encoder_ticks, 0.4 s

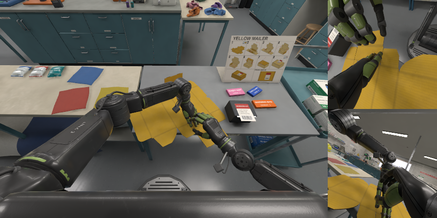R joints -20 53 -24 126 79 10 -35, 368 -140 922, 55 53 -64, 61 27 75, 39, tips 15 20 124, 21 74 125, 4 74 125, -12 75 122, -27 77 109. L joints 66 -7 -84 53 77 -73 -53, 465 -94 832, 14 36 -92, 32 87 39, 30, tips 55 -104 75, 27 -143 97, 4 -154 101, -18 -145 97, -40 -122 85. Torso joints 470. Base. Head 0 54. Camera 93 -1 1429, 59 0 -81, 0 -100 0
1816,2651,1770,3477,2947,2157,1651,39,15,20,124,21,74,125,4,74,125,-12,75,122,-27,77,109,2795,1973,1088,2652,2921,1219,1451,30,55,-104,75,27,-143,97,4,-154,101,-18,-145,97,-40,-122,85,470,0,0,2048,2047,2663

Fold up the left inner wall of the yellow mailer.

1673,2513,2005,3477,2828,1997,1690,39,15,19,124,21,74,125,4,74,125,-12,76,122,-27,77,109,2797,1950,1066,2623,2903,1207,1467,26,55,-104,75,27,-143,97,0,-146,110,-18,-145,97,-40,-122,85,470,0,0,2048,2047,2663
